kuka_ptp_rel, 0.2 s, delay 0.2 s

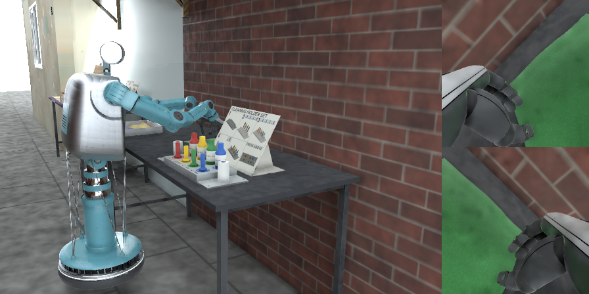R joints 68 11 -43 61 23 -72 33, 699 -145 52, 0 0 -100, 100 -2 0, 33, tips 15 23 125, 21 71 125, 4 71 125. L joints 75 0 -51 47 23 -67 37, 707 55 52, 0 0 -100, -100 2 0, 33, tips 15 -23 124, 21 -71 125, 4 -71 125. Torso joints 248. Base. Camera -444 -2185 532, 48 85 -22, 87 -49 0

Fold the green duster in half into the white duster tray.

R: PTP_REL {A1 -0.56, A2 -0.11, A3 -0.09, A4 -0.43, A5 -0.32, A6 0.86, A7 0.10}
R: GRIP(33.3)
L: PTP_REL {A1 -0.38, A2 -0.48, A3 -0.10, A4 -1.41, A5 -0.35, A6 1.36, A7 -0.03}
L: GRIP(33.3)
